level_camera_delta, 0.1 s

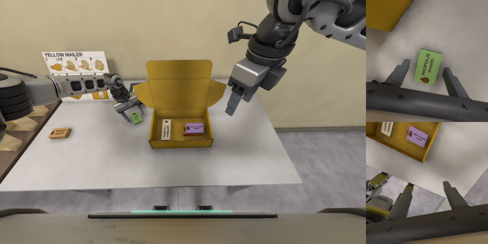R 150 239 233, 0 100 0, 77 0 64, 66. L -251 515 408, 16 98 -7, -85 10 -51, 70. Base. Head 0 54. Camera 541, 0 81 58, 100 0 0

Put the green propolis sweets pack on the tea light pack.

R500500500 L500505500500500500500 B500500500
